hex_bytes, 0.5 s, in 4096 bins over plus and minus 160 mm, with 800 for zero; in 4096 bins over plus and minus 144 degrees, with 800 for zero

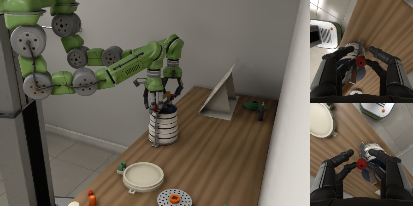R 6 520 1168, 0 100 -1, -35 1 94, 34, tips 18 -25 147, 18 25 146, -18 19 146, -18 -19 146. L 98 522 1350, 0 100 0, 100 0 5, 33, tips 19 25 147, 18 -25 147, -18 -19 146, -18 18 145. Base. Camera 724, 1 39 92, 100 -3 0

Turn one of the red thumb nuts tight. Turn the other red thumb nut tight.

8068298037FA80287FB9E80080080080080080080082C8118007CF814800800800800800800BBF800800800800800800800800800800800800800800800
